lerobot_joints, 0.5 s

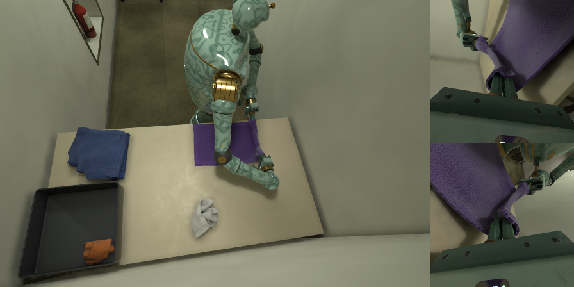R joints 9 37 0 72 154 -141 -141, 315 -312 65, -25 89 -37, -2 38 92, 4. L joints 39 23 -98 106 -19 -25 -19, 266 -131 65, 25 -90 -36, -17 33 -93, 4. Torso joints 385. Base. Camera 19 -831 1186, 3 43 -90, 99 14 10
{"right_j1.pos": 8.5, "right_j2.pos": 37.0, "right_j3.pos": -0.2, "right_j4.pos": 72.5, "right_j5.pos": 154.4, "right_j6.pos": -140.8, "right_j7.pos": -141.2, "right_grip.pos": 4, "left_j1.pos": 38.9, "left_j2.pos": 22.7, "left_j3.pos": -98.5, "left_j4.pos": 106.2, "left_j5.pos": -18.6, "left_j6.pos": -25.0, "left_j7.pos": -18.7, "left_grip.pos": 4, "t1.pos": 384.9, "forward.pos": 0.0, "left.pos": 0.0, "turn_left.pos": 0.0}

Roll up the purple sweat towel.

{"right_j1.pos": 9.1, "right_j2.pos": 30.9, "right_j3.pos": 6.8, "right_j4.pos": 75.9, "right_j5.pos": 144.2, "right_j6.pos": -146.0, "right_j7.pos": -156.0, "right_grip.pos": 2, "left_j1.pos": 52.4, "left_j2.pos": 18.7, "left_j3.pos": -110.8, "left_j4.pos": 105.7, "left_j5.pos": -10.1, "left_j6.pos": -33.6, "left_j7.pos": -28.3, "left_grip.pos": 2, "t1.pos": 384.8, "forward.pos": 0.0, "left.pos": 0.0, "turn_left.pos": 0.0}
